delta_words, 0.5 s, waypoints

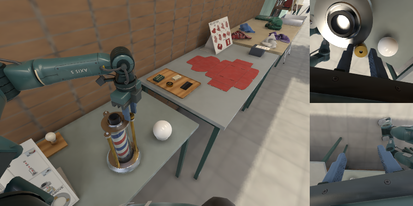R 401 239 77, 0 100 -1, -46 -1 -89, 64. L -90 387 381, 0 100 0, 44 0 90, 32. Base. Head 22 41. Camera 670, 0 66 75, 100 0 0

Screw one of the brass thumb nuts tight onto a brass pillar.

L right 0 ccw 68
